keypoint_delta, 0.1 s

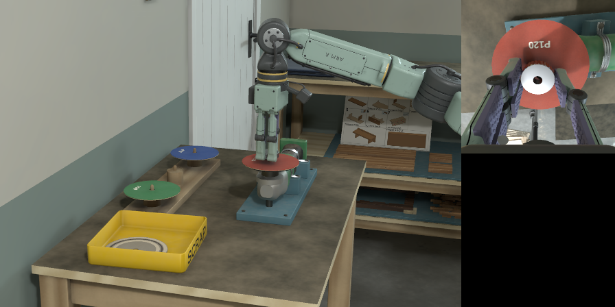R 89 454 1532, -1 100 1, 35 -1 94, 38. Base. Camera 604, 0 29 96, 100 -1 0

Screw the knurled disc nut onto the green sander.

R501506501504500507497500490 B500500500
